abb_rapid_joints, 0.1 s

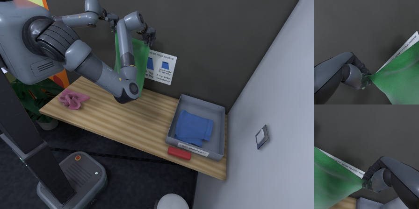R joints 24 37 -19 121 16 -82 39, 613 -205 519, 27 -1 -96, 96 1 27, 0, tips 15 42 124, 24 52 124, 6 52 126, -13 47 121. L joints 46 35 -49 115 10 -88 66, 614 48 513, 29 2 -96, -96 -2 -29, 0, tips 16 -37 124, 24 -52 125, 6 -52 125, -13 -48 121. Torso joints 939. Base. Camera -212 -741 954, 66 31 -69, 54 -83 14
T_ROB_R: MoveAbsJ [24.5,37.4,-19.3,121.4,16.4,-82.5,38.8], vmax, fine, tool0;
T_ROB_R: g_MoveTo 0.0;
T_ROB_R: Set_thumb [14.6,41.6,123.8];
T_ROB_R: Set_index [23.9,51.8,124.4];
T_ROB_R: Set_middle [5.6,51.8,125.6];
T_ROB_R: Set_ring [-12.6,47.5,121.3];
T_ROB_L: MoveAbsJ [45.8,35.3,-48.9,114.6,10.1,-88.1,66.1], vmax, fine, tool0;
T_ROB_L: g_MoveTo 0.0;
T_ROB_L: Set_thumb [15.6,-37.3,124.2];
T_ROB_L: Set_index [23.9,-52.0,125.4];
T_ROB_L: Set_middle [5.6,-51.8,125.5];
T_ROB_L: Set_ring [-12.6,-47.9,120.7];
Set_torso [938.8];
Set_base [0.0,0.0,0.0];

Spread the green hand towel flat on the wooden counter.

T_ROB_R: MoveAbsJ [26.5,36.9,-19.8,117.5,18.2,-78.4,36.1], vmax, fine, tool0;
T_ROB_R: Set_thumb [22.8,81.8,100.5];
T_ROB_R: Set_index [21.9,30.2,112.8];
T_ROB_R: Set_middle [5.6,37.3,117.7];
T_ROB_R: Set_ring [-12.1,47.4,121.3];
T_ROB_L: MoveAbsJ [45.6,34.9,-49.6,112.5,7.8,-87.7,67.9], vmax, fine, tool0;
T_ROB_L: Set_thumb [23.3,-79.0,101.5];
T_ROB_L: Set_index [22.0,-26.5,112.5];
T_ROB_L: Set_middle [5.6,-38.5,118.3];
T_ROB_L: Set_ring [-12.4,-47.9,120.7];
